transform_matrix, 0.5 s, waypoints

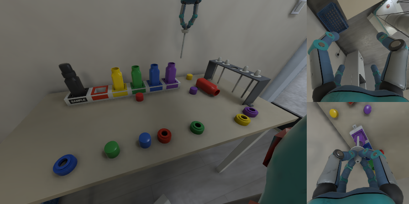R 542 -531 331, 2 -1 -100, 9 100 -1, 11, tips 0 -11 122, 11 0 122, 0 14 122, -14 0 122. L 350 327 326, -1 1 -100, 0 -100 -1, 100, tips 0 57 123, 57 0 123, 0 -57 123, -57 0 123. Base. Head -36 38. Camera 147 -50 343, 64 -46 -62, -59 -81 0
right matrix: -0.996 0.085 0.017 0.542 0.085 0.996 -0.010 -0.531 -0.018 -0.009 -1.000 0.331; gripper: 0.011; thumb: 0.000 -0.011 0.122; index: 0.011 0.000 0.122; middle: 0.000 0.014 0.122; ring: -0.014 0.000 0.122
left matrix: 1.000 0.001 -0.007 0.350 0.001 -1.000 0.008 0.327 -0.007 -0.008 -1.000 0.326; gripper: 0.100; thumb: 0.000 0.057 0.123; index: 0.057 0.000 0.123; middle: 0.000 -0.057 0.123; ring: -0.057 0.000 0.123
base: 0.000 0.000 0.000
head: -0.627 0.664

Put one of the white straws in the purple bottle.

right matrix: -0.996 0.086 0.021 0.573 0.086 0.996 -0.010 -0.497 -0.022 -0.008 -1.000 0.320; gripper: 0.000; thumb: 0.000 -0.002 0.117; index: -0.002 0.000 0.115; middle: 0.000 0.000 0.115; ring: 0.001 0.000 0.114
left matrix: 1.000 0.001 -0.008 0.349 0.001 -1.000 0.007 0.327 -0.008 -0.007 -1.000 0.326
head: -0.626 0.661
